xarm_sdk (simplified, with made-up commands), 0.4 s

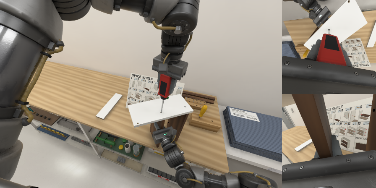R 548 18 204, 87 50 0, 50 -87 0, 15. L 516 1 474, 2 -1 -100, 45 90 0, 42. Base. Head 12 42. Camera 130 18 774, 73 16 -67, 21 -98 0
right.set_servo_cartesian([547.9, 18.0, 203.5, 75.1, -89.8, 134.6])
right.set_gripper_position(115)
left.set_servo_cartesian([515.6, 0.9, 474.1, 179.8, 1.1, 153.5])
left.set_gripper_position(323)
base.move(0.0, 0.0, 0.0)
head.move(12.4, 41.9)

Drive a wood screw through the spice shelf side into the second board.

right.set_servo_cartesian([547.5, 17.8, 203.4, 103.4, -89.5, 106.4])
right.set_gripper_position(0)
left.set_servo_cartesian([515.9, 0.8, 460.0, 179.8, 0.5, 153.0])
left.set_gripper_position(249)
head.move(12.2, 41.9)
